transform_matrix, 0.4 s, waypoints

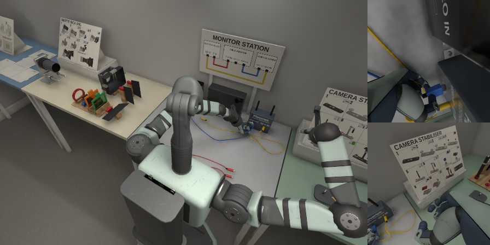R 470 -332 310, 44 60 -66, 53 -77 -35, 13, tips 14 21 91, 14 57 92, 5 37 62, -9 34 55. L 659 -111 47, 62 -78 -10, 15 -1 99, 2, tips 14 -30 91, 16 -50 91, 6 -38 53, -9 -36 47. Base. Camera -287 -222 955, 59 37 -71, 54 -84 1
right matrix: 0.723 0.531 0.442 0.470 0.199 -0.772 0.603 -0.332 0.661 -0.348 -0.664 0.310; gripper: 0.013; thumb: 0.014 0.021 0.091; index: 0.014 0.057 0.092; middle: 0.005 0.037 0.062; ring: -0.009 0.034 0.055
left matrix: 0.774 0.145 0.616 0.659 0.624 -0.009 -0.781 -0.111 -0.108 0.989 -0.098 0.047; gripper: 0.002; thumb: 0.014 -0.030 0.091; index: 0.016 -0.050 0.091; middle: 0.006 -0.038 0.053; ring: -0.009 -0.036 0.047
base: 0.000 0.000 0.000

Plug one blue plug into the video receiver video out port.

right matrix: 0.723 0.531 0.442 0.470 0.199 -0.772 0.604 -0.332 0.662 -0.348 -0.664 0.311; gripper: 0.014
left matrix: 0.774 0.145 0.616 0.667 0.624 -0.009 -0.781 -0.109 -0.108 0.989 -0.098 0.047; gripper: 0.000; thumb: 0.015 -0.034 0.089; index: 0.016 -0.046 0.089
